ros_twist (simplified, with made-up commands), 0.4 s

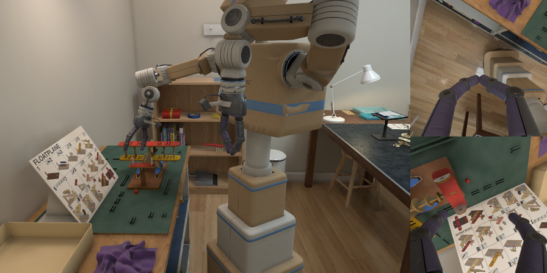R 435 -284 215, 38 4 -92, 72 61 32, 106, tips 0 -62 146, 0 61 147. L 346 320 388, 0 0 -100, 0 -100 0, 0, tips 0 9 145, 0 -5 146. Base. Camera 759 941 667, -45 -84 -31, -88 48 -1

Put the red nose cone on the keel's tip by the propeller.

right_twist: {linear: {x: 0.011, y: 0.012, z: -0.011}, angular: {x: 0.02, y: 0.04, z: -0.07}}
right_gripper: {position: 0.105}
right_thumb: {thumb_x: 0.000, thumb_y: 0.002, thumb_z: 0.000}
right_index: {index_x: 0.000, index_y: -0.005, index_z: 0.000}
left_twist: {linear: {x: 0.002, y: 0.003, z: -0.001}, angular: {x: 0.00, y: 0.00, z: 0.00}}
left_gripper: {position: 0.000}
left_thumb: {thumb_x: 0.000, thumb_y: 0.000, thumb_z: 0.000}
left_index: {index_x: 0.000, index_y: 0.000, index_z: 0.000}
cmd_vel: {linear: {x: -0.001, y: -0.001}, angular: {z: 0.000}}
